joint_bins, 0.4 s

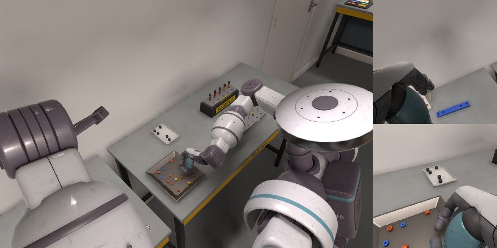R joints 94 39 -102 131 21 -94 157, 589 -30 33, 35 43 -83, 67 -74 -9, 3, tips 24 41 133, 27 75 135, 8 54 92. L joints 36 114 28 98 111 -89 18, 502 516 674, 0 0 -100, -100 0 0, 119, tips 21 14 152, 30 -130 154, 6 -130 154. Torso joints 480. Base. Camera 100 610 1130, 41 -59 -70, -83 -56 -2

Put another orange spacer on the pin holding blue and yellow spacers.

118 111 136 116 122 121 129 6 128 128 128 128 128 128 128 128 128 128 128 128 128 128 128 128 255 128 128 128 128 128 128 128 128 128 128 128 128 128
